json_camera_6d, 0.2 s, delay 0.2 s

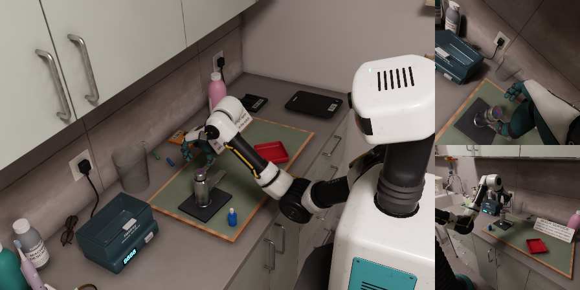R -58 46 1335, 6 80 59, -85 -27 45, 55, tips 15 12 125, 24 82 125, 6 82 125, -10 40 67, -21 39 59. Base. Camera 1022, -7 -81 -59
{"arm": {"position": [-0.058, 0.046, 1.335], "rotation": [-0.518, 0.530, -0.672, -0.854, -0.268, 0.447], "gripper": 0.055, "thumb": [0.015, 0.012, 0.125], "index": [0.024, 0.082, 0.125], "middle": [0.006, 0.082, 0.125], "ring": [-0.010, 0.040, 0.067], "little": [-0.021, 0.039, 0.059]}, "base": [0.000, 0.000, 0.000]}

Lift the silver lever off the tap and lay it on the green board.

{"arm": {"position": [-0.057, 0.082, 1.363], "rotation": [-0.518, 0.529, -0.672, -0.854, -0.267, 0.448], "gripper": 0.048, "thumb": [0.015, 0.018, 0.124], "index": [0.024, 0.077, 0.125], "middle": [0.006, 0.077, 0.125], "ring": [-0.010, 0.041, 0.066], "little": [-0.021, 0.038, 0.059]}, "base": [0.000, 0.000, 0.000]}
